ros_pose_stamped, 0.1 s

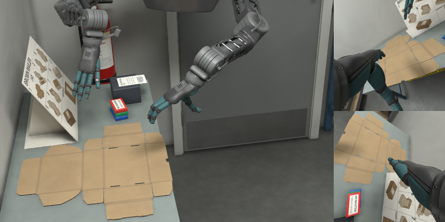R 617 -147 1025, -36 -16 -92, 93 -3 -36, 30, tips 56 104 74, 27 144 97, 4 153 102, -18 145 97. L 730 186 980, 4 -5 -100, -60 80 -7, 96, tips 15 36 106, 21 -130 107, 4 -130 108, -13 -131 104. Base. Camera 2157 675 1897, -81 -29 -51, -31 95 -5
right_pose: {position: {x: 0.6169, y: -0.1472, z: 1.0247}, orientation: {x: -0.692, y: -0.694, z: 0.186, w: 0.073}}
right_gripper: {position: 0.0298}
right_thumb: {thumb_x: 0.0561, thumb_y: 0.1037, thumb_z: 0.0745}
right_index: {index_x: 0.0269, index_y: 0.1437, index_z: 0.0970}
right_middle: {middle_x: 0.0038, middle_y: 0.1535, middle_z: 0.1022}
right_ring: {ring_x: -0.0175, ring_y: 0.1448, ring_z: 0.0974}
left_pose: {position: {x: 0.7298, y: 0.1863, z: 0.9802}, orientation: {x: -0.314, y: 0.949, z: -0.032, w: 0.010}}
left_gripper: {position: 0.0960}
left_thumb: {thumb_x: 0.0153, thumb_y: 0.0363, thumb_z: 0.1060}
left_index: {index_x: 0.0211, index_y: -0.1297, index_z: 0.1073}
left_middle: {middle_x: 0.0038, middle_y: -0.1304, middle_z: 0.1081}
left_ring: {ring_x: -0.0127, ring_y: -0.1307, ring_z: 0.1044}
base: {forward: 0.0000, left: 0.0000, turn_left: 0.000}

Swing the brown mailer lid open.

right_pose: {position: {x: 0.6169, y: -0.1472, z: 1.0036}, orientation: {x: -0.692, y: -0.694, z: 0.186, w: 0.073}}
right_gripper: {position: 0.0297}
right_thumb: {thumb_x: 0.0558, thumb_y: 0.1033, thumb_z: 0.0752}
right_index: {index_x: 0.0270, index_y: 0.1432, index_z: 0.0973}
right_ring: {ring_x: -0.0176, ring_y: 0.1449, ring_z: 0.0973}
left_pose: {position: {x: 0.7298, y: 0.1863, z: 0.9592}, orientation: {x: -0.314, y: 0.949, z: -0.032, w: 0.010}}
left_thumb: {thumb_x: 0.0148, thumb_y: 0.0368, thumb_z: 0.1065}
left_index: {index_x: 0.0211, index_y: -0.1299, index_z: 0.1072}
left_middle: {middle_x: 0.0039, middle_y: -0.1297, middle_z: 0.1089}
left_ring: {ring_x: -0.0126, ring_y: -0.1303, ring_z: 0.1047}
base: {forward: -0.0001, left: 0.0002, turn_left: 0.000}
